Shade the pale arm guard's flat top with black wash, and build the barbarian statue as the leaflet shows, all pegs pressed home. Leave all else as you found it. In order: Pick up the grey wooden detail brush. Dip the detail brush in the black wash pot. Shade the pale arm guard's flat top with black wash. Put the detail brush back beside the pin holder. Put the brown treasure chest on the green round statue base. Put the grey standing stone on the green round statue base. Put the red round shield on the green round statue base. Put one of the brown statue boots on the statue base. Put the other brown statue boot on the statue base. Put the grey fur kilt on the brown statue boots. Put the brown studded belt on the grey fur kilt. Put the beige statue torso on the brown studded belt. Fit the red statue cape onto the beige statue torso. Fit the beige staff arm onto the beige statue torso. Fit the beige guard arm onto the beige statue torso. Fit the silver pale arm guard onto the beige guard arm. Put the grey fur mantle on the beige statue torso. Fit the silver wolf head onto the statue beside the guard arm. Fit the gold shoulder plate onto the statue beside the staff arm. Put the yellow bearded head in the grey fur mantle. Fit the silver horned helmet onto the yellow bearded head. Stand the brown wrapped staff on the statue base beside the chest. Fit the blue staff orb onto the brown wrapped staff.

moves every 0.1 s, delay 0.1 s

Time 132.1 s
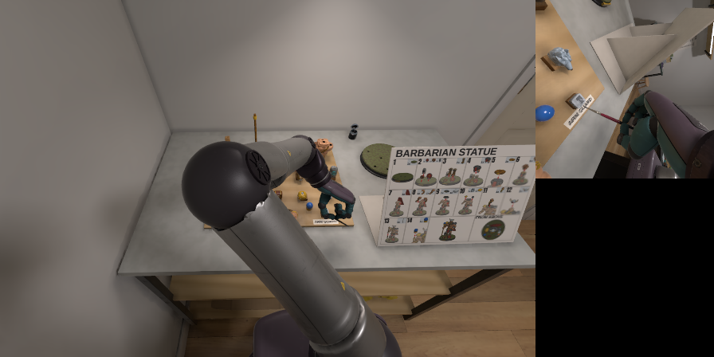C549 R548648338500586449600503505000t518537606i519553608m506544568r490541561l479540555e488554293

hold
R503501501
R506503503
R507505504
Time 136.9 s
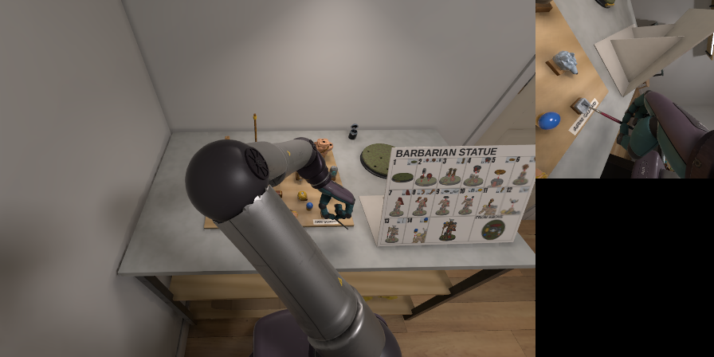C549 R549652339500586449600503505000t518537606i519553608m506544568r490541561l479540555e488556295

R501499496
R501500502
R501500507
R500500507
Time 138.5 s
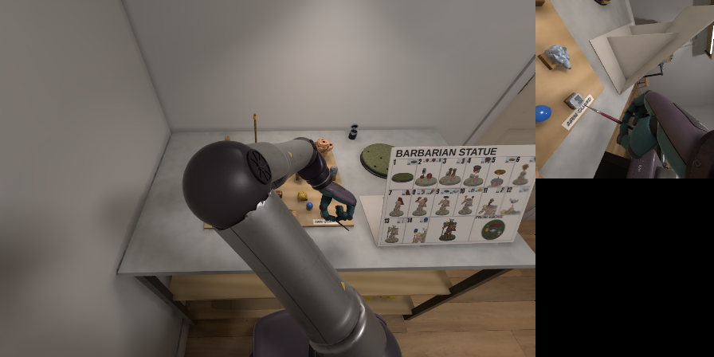C549 R549647337500586449600503505000t518537607i520553608m506544568r490541561l479540555e489553291

R501467500500496499500
R501458502499492498500
R504448506499488497500
R507442512498486496500
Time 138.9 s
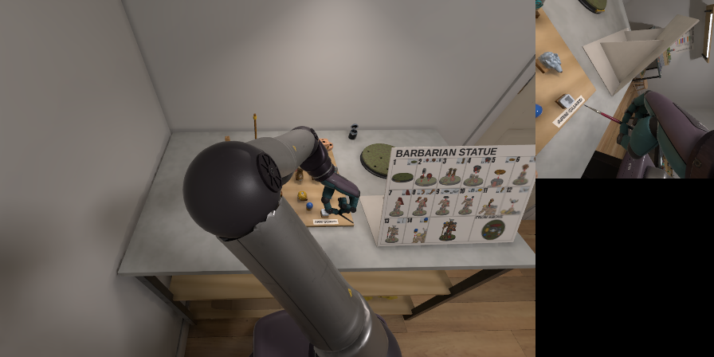C549 R549636338504586449599502511000t518537607i520553608m506544568r490541561l479540555e492548284

R514443522498485495500
R520448532498485495500
R527460543498485495500
R531472550499484495500
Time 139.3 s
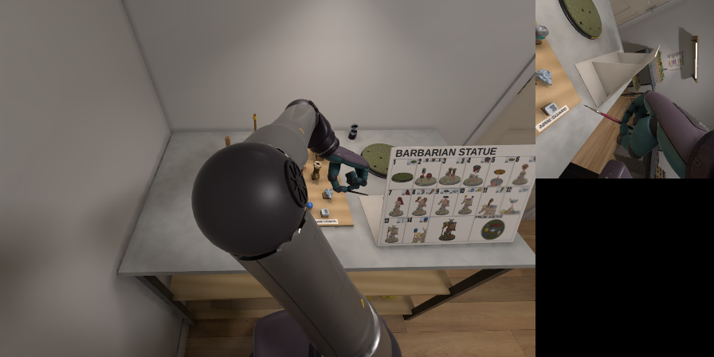C548 R557612353519584449595497530000t518537607i520553608m506544568r490541561l479540555e499541288

R534486555499484495500
R535496556500484495500
R536504557500484494500
R536508557500484494500
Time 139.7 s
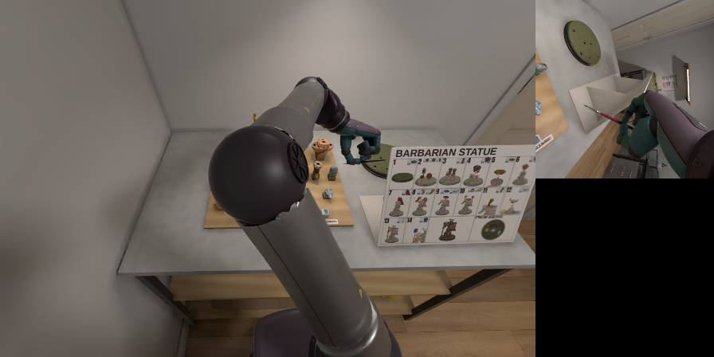C549 R565613364531582452589493545000t518537607i520553608m506544568r490541561l479540555e498549295

R536509557501484495500
R537510557501484495500
R537510556501484495500
R537510556502484495500
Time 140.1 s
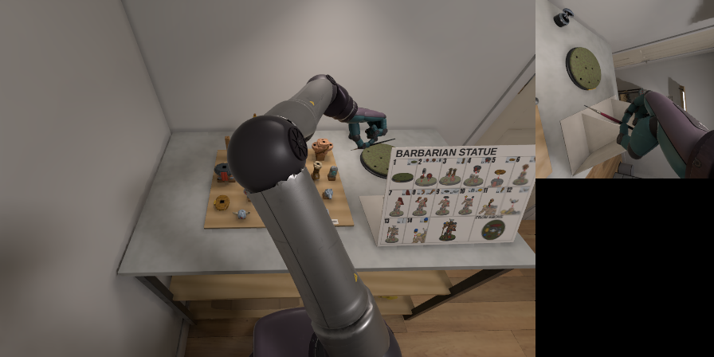C549 R579616386545579459578487561000t518537607i520553608m506544568r490541561l479540555e501556309

R536510556502483495500
R536510557502483495500
R536511557502483495500
R534510554502485496500
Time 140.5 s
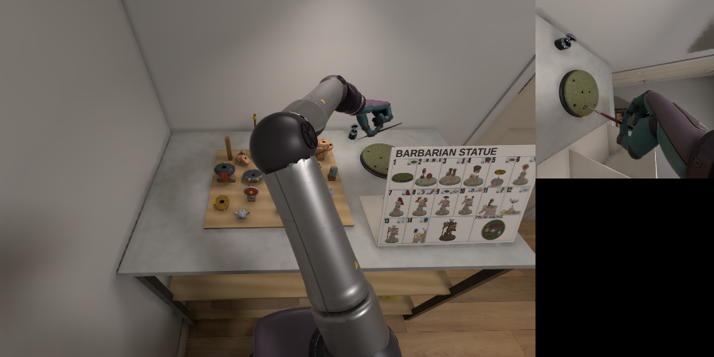C549 R591619405557576470564482575000t518537607i520552608m506544568r490541561l479540555e509563320

R525508537502489497500
R514504519
hold
R501500501
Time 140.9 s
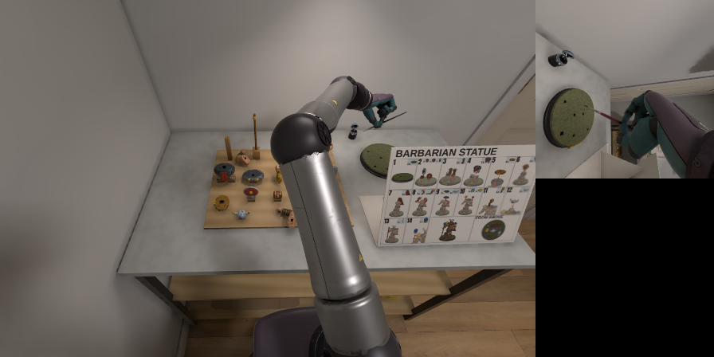C549 R597621415561575476556480580000t518537607i520552608m506544568r490541561l479540555e513567326

hold
hold
R512503518502495499500
R523506536502489497500t500502498i500498499
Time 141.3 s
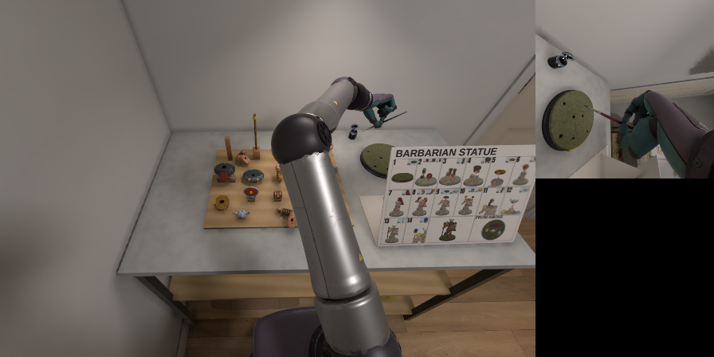C549 R598621416562575476556479580000t518537607i520552608m506544568r490541561l479540555e514568326

R533509550502486496500
R536510554502485496500
R534509550503486496500
R529510544503486496500
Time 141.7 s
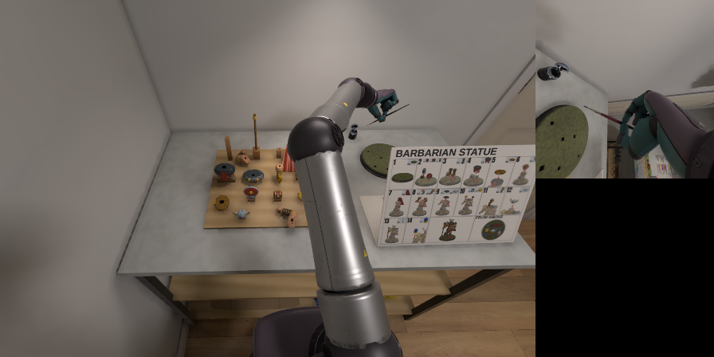C549 R609624434568572489541475588000t518537606i519553608m506544568r490541561l479540555e527577335

R519518535503487497500
R509526528503489497500
R499533519503490497500
R493535513502491497500
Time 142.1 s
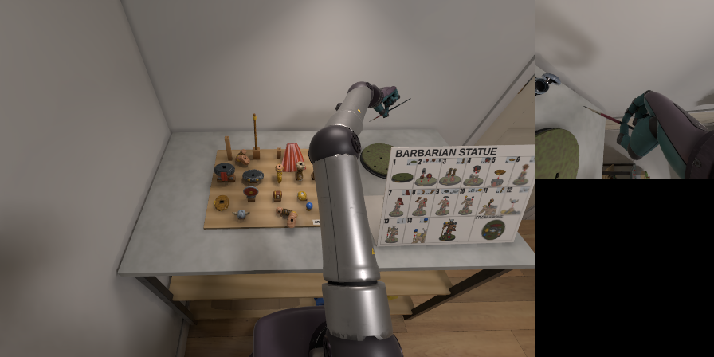C549 R614630445571570499529472591000t518537606i519553608m506544568r490541561l479540555e533586340

R490530508
R490522506
R493514505501499500500
R496508503
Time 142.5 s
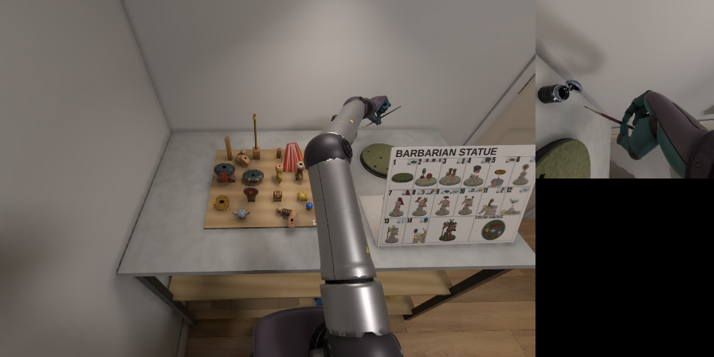C549 R611640448572569504523470593000t518537606i519553608m506544568r490541561l479540555e531591342

hold
hold
hold
hold
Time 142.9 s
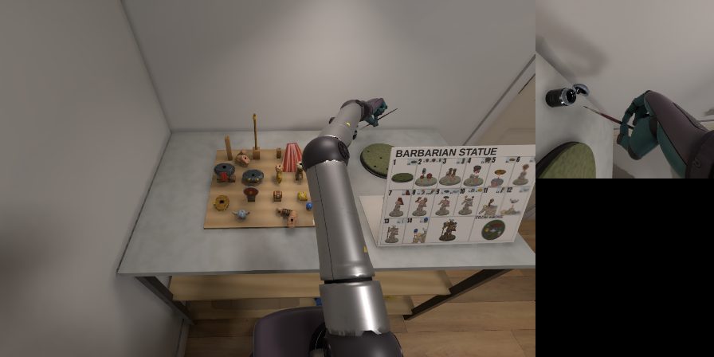C549 R610641449572569505523470593000t518537606i519553608m506544568r490541561l479540555e531592342

hold
R497503501500500499500
R494508503
R492513505500501499500
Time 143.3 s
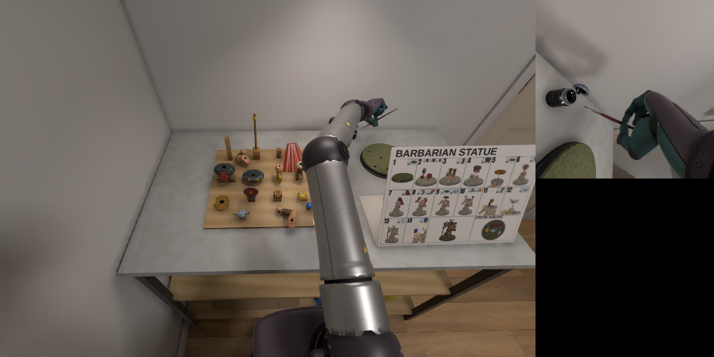C549 R610642449573569505523470593000t518537606i519553608m506544568r490541561l479540555e530593342

R491515505500501499500
R491515505
R491515506
R491515506
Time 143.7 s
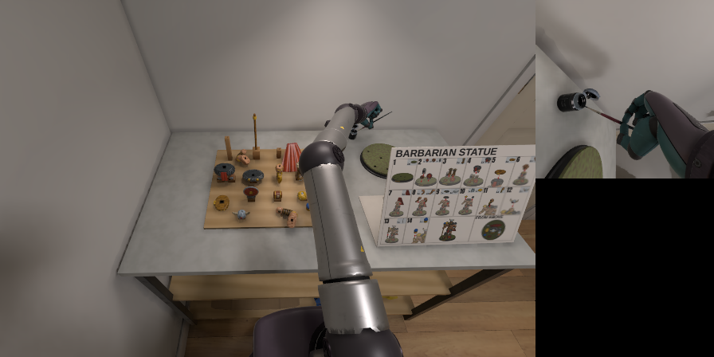C549 R607647451573568504523469592000t518537606i519553608m506544568r490541561l479540555e529598344

R492514505
R494511503
R496507502
hold
